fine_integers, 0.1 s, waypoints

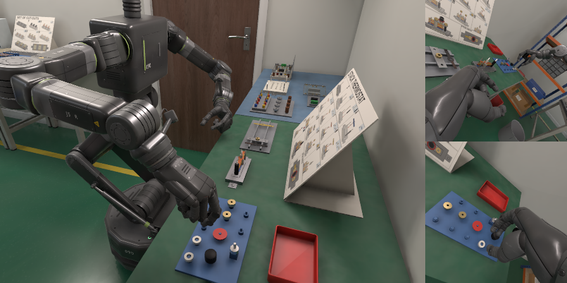R 481 -590 89, 1 0 -100, 100 -3 1, 25, tips 15 27 125, 24 67 125, 7 67 125, -10 40 66, -22 39 60. L 367 -153 70, -42 -88 -21, -90 43 0, 19, tips 15 -23 125, 15 -71 125, 6 -44 74, -10 -40 66, -21 -39 60. Base. Camera 628 -962 491, -25 83 -50, 95 30 1
48130,-59000,8924,22490,21878,64,2544,1532,2666,12453,2371,6716,12541,656,6704,12529,-1007,4009,6642,-2155,3900,6005,36691,-15314,6983,9887,-15672,7959,1943,1469,-2285,12466,1514,-7075,12533,646,-4381,7444,-966,-4018,6630,-2147,-3921,6006,0,0,0

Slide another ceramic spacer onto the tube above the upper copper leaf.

48131,-59193,7114,22402,21979,-35,2530,1533,2672,12456,2301,6697,12566,656,6696,12532,-1017,4084,6601,-2106,3907,5943,36753,-15268,6953,9859,-15697,7906,1976,1454,-2291,12468,1444,-7090,12542,640,-4379,7507,-971,-4088,6595,-2125,-3917,6039,-1,-37,-2
